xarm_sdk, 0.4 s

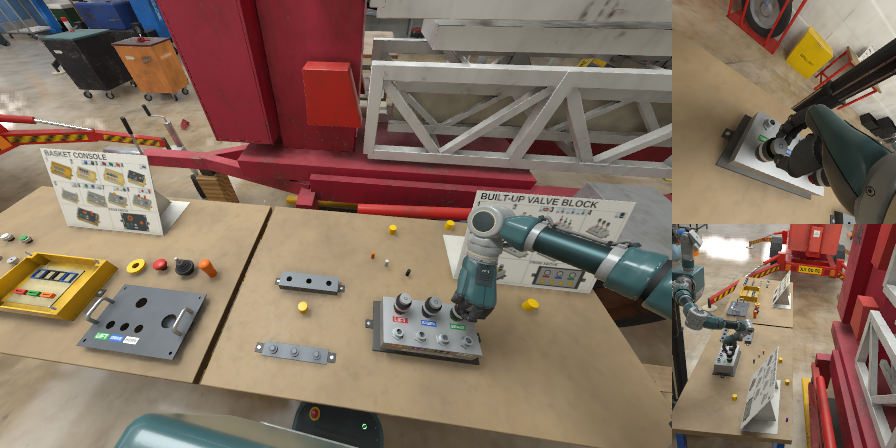R 399 -263 145, 0 1 -100, -100 1 0, 18, tips 12 29 124, 24 64 125, 7 62 125, -10 40 62, -21 40 56. Base. Camera 131 11 697, 64 13 -76, 19 -98 0
arm.set_servo_cartesian([399.1, -263.1, 144.8, 180.0, 0.6, -90.5])
arm.set_gripper_position(161)
arm.move_thumb(11.8, 29.5, 124.1)
arm.move_index(23.6, 63.8, 125.1)
arm.move_middle(6.6, 61.5, 124.6)
arm.move_ring(-10.0, 40.1, 61.9)
arm.move_little(-20.9, 39.7, 55.5)
base.move(0.0, 0.0, 0.0)

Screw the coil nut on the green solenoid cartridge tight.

arm.set_servo_cartesian([398.4, -263.0, 145.4, 180.0, 0.8, -126.7])
arm.set_gripper_position(2)
arm.move_thumb(19.5, 44.0, 120.4)
arm.move_index(22.6, 57.4, 123.0)
arm.move_middle(5.5, 55.0, 122.2)
arm.move_ring(-10.0, 40.2, 58.4)
arm.move_little(-21.1, 40.7, 52.3)
